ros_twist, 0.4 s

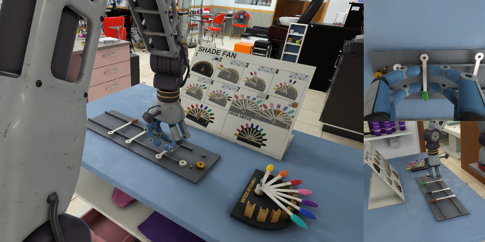R 742 113 40, 0 0 -100, 3 100 0, 13, tips 18 -15 130, 18 15 130, -18 14 131, -18 -15 131. Base. Camera 267 -215 437, 76 45 -48, 54 -84 6

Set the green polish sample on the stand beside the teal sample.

twist: {linear: {x: -0.003, y: 0.001, z: -0.048}, angular: {x: 0.00, y: 0.00, z: 0.00}}
gripper: {position: 0.013}
thumb: {thumb_x: 0.000, thumb_y: 0.000, thumb_z: 0.000}
index: {index_x: 0.000, index_y: 0.000, index_z: 0.000}
middle: {middle_x: 0.000, middle_y: 0.000, middle_z: 0.000}
ring: {ring_x: 0.000, ring_y: 0.000, ring_z: 0.000}
cmd_vel: {linear: {x: 0.000, y: 0.000}, angular: {z: 0.000}}
